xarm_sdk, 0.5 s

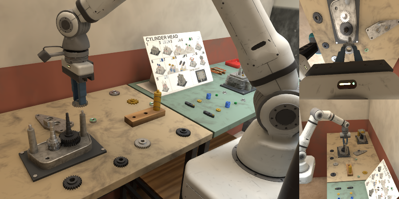R 490 338 168, 0 -1 -100, 99 10 0, 26. Base. Camera -183 575 496, 73 -54 -42, -58 -81 6
arm.set_servo_cartesian([490.1, 337.5, 167.5, 180.0, 0.4, 95.8])
arm.set_gripper_position(201)
base.move(0.0, 0.0, 0.0)

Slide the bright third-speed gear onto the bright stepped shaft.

arm.set_servo_cartesian([473.7, 426.1, 171.7, 180.1, 0.1, 94.0])
arm.set_gripper_position(122)
